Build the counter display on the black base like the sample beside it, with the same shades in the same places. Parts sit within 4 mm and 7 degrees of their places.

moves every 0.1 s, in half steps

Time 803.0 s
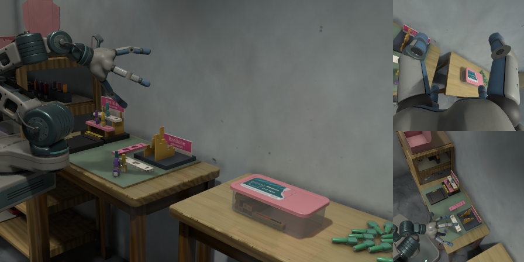C516 R456557609580542543548500412161t500407658i593500658m500593658r407500658e342556582

hold
R500496500
R500484500e500484500
R500468500e500466500
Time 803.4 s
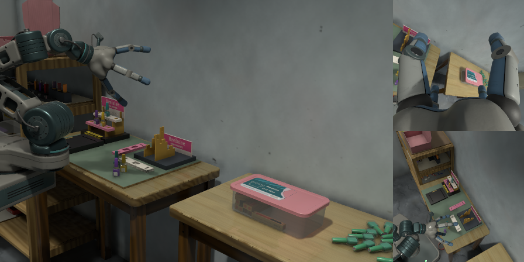C516 R456555609580542543548500412161t500407658i593500658m500593658r407500658e342555582

R500452500e500454500
R500448500e502452496
R500450500e502454496
R500456500e500458500
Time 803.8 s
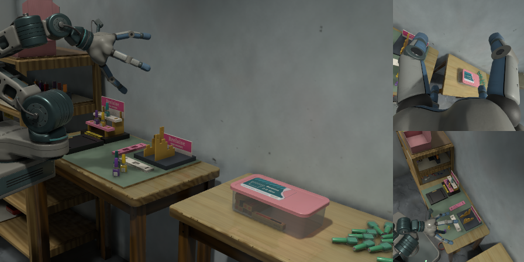C516 R456544609580542543548500412161t500407658i593500658m500593658r407500658e342545581

R499460502e500460500
R500460500e499460502
R500460500e500458500
R500462500e499460502
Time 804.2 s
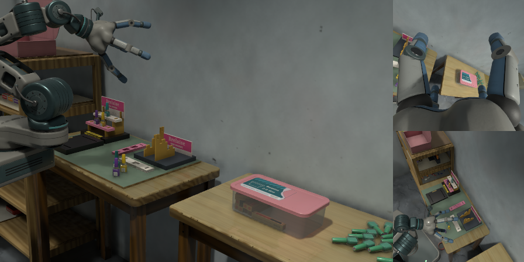C516 R456536609580542543548500412161t500407658i593500658m500593658r407500658e342536581

R500472500e498466504
hold
R500498500
hold
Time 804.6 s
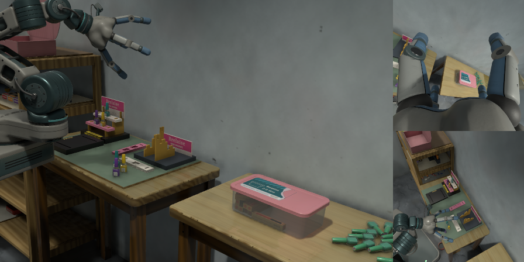C516 R456533609580542543548500412161t500407658i593500658m500593658r407500658e342532582

hold
hold
R493488496t500507500i493500500m500493500r507500500
R486478497497498501500t500512500i488500500m500488500r512500500
R489490508489496503500t500511500i489500500m500489500r511500500
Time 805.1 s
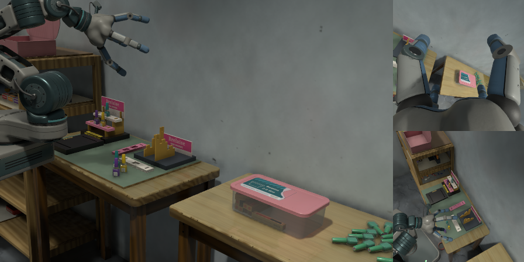C516 R454531609579542544548500412155t500414658i587500658m500587658r413500658e342532580

R498514524481492506500t500511499i489500499m500489499r511500499
R508538543474486506500t500511500i489500500m500489500r511500500
R514554549471484507500t500511500i489500500m500489500r511500500
R519562553471482507500t500512500i489500500m500489500r511500500
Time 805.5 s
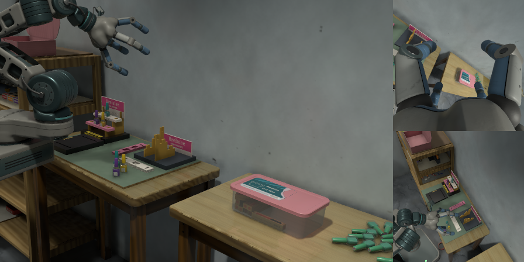C516 R455538616574553542556487418127t500428658i574500658m500574658r426500658e345530587

R520562552473482508500t500511500i489500500m500489500r511500500
R513544534481488506500t500511500i489500500m500489500r511500500
R504524518489492503500t500512500i489500500m500489500r511500500
R502512508495496502500t500512500i489500500m500489500r511500500
